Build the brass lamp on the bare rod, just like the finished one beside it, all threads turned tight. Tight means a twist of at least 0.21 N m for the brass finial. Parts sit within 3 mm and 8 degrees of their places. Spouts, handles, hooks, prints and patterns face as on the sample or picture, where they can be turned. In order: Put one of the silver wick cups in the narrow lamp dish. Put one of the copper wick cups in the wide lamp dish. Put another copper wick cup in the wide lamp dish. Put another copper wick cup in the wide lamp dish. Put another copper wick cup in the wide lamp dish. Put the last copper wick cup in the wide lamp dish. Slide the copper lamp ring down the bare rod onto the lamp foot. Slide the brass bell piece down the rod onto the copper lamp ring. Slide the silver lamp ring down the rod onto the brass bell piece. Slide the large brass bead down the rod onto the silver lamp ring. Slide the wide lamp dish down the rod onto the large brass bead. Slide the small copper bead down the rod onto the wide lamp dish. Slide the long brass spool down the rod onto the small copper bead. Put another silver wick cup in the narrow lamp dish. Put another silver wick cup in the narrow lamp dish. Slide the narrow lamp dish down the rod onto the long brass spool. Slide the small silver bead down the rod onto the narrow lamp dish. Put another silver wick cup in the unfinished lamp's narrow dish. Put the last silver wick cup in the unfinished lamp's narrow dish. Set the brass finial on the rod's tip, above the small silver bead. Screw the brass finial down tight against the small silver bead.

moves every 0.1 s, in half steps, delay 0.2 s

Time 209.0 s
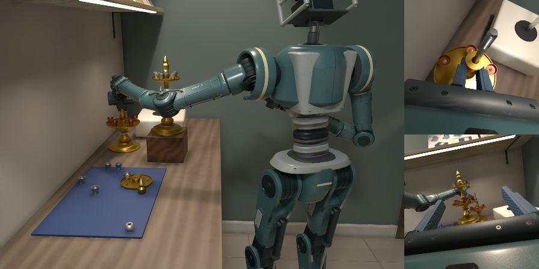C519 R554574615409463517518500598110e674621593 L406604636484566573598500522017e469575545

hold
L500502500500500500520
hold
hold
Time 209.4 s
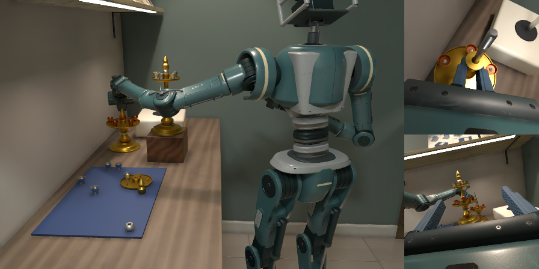C519 R554574615409463517518500598110e674621593 L406604636484567573598500522018e469575545

hold
L503498499
L503492493
L502482484
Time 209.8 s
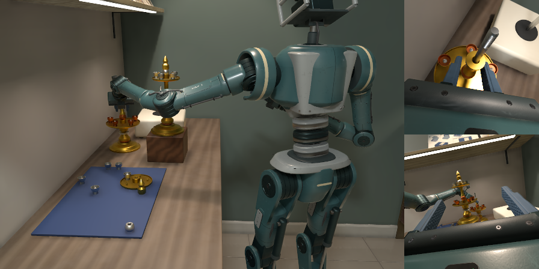C519 R554574615409463517518500598110e674621593 L406604636484567573598500522037e469575545

L506468468
L510460454
L513460447
L516468446
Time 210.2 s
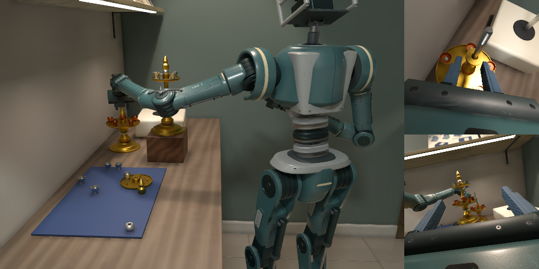C519 R554574615409463517518500598110e674621593 L407600632484567573598500522037e468573540

L518478451
L518486460e503462445
L520492467e507480457
L519494469e512508464
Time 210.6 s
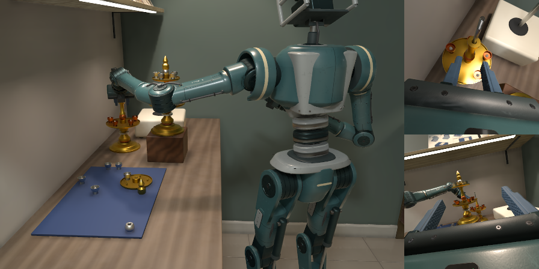C519 R554574615409463517518500598110e674621593 L411592620483567573597500522037e468563522

L517492464
L514490454
L510482439
L501476427
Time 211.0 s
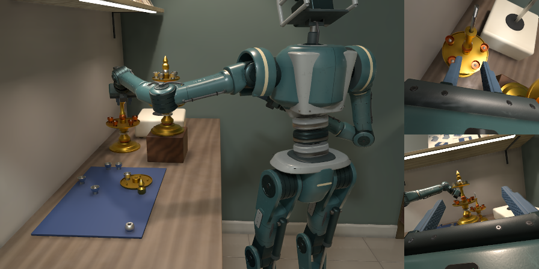C519 R554574615409463517518500598110e674621593 L414591614484567573598500522037e470566517

L479474429
L459474440
L460482460
L472488478
